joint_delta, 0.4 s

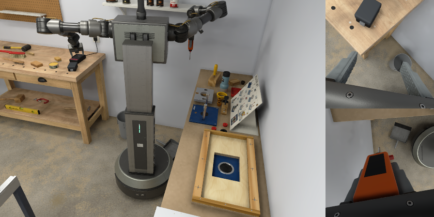R joints 118 50 -120 118 -72 4 65, 493 -350 351, 15 -1 -99, -99 0 -15, 42. L joints 71 109 -95 128 -37 -29 -58, 332 606 273, 52 21 -83, 43 -90 4, 80. Torso joints 931. Base. Camera -1551 -258 1064, 82 5 -56, 8 -100 2

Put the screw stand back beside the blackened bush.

R468563478399498487668490 L500501497498504502496500 B500500500
